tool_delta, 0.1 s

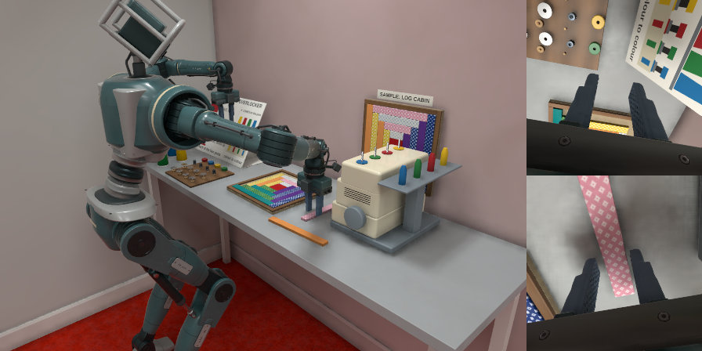R 149 587 1183, 1 100 0, 63 0 -78, 34. L -163 393 1649, 1 100 0, 80 0 61, 34. Base. Camera 610, -1 36 93, 100 3 0

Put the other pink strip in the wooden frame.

R500500506500500500500 L500500500 B500500500
